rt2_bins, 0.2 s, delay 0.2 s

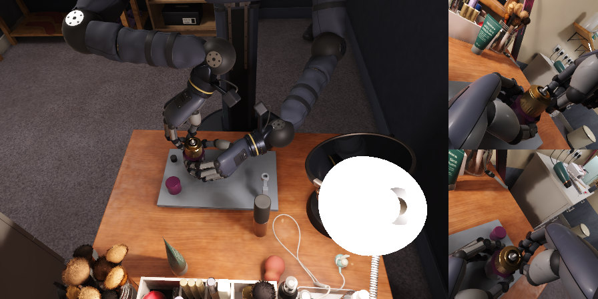R 502 -188 115, -1 -1 -100, 35 -94 0, 3, tips 9 40 121, 24 63 126, 6 54 122, -10 43 56, -22 42 51. L 515 -175 73, -39 -89 -22, -92 40 1, 46, tips 16 -16 125, 21 -77 125, 4 -77 126, -12 -76 121, -27 -71 109. Camera 991 -106 674, -63 1 -78, 8 100 -5

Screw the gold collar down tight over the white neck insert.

0 128 128 128 128 128 128 80 131 120 127 128 130 128 128 131 128 128 128 128 128 128 128 128 128 128 128 128 128 173 128 127 127 129 127 129 128 128 128 128 128 128 128 128 128
